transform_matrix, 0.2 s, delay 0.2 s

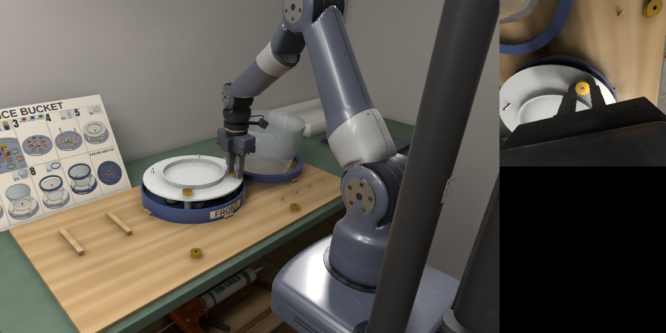R 528 -72 97, 1 0 -100, -100 -1 -1, 25. Base. Camera -206 607 583, 64 -64 -42, -69 -72 4
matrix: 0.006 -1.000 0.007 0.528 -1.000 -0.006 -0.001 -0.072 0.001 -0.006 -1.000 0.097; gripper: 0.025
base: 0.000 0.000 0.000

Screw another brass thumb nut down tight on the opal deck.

matrix: -0.742 -0.670 0.003 0.528 -0.670 0.742 -0.007 -0.073 0.002 -0.007 -1.000 0.097; gripper: 0.000
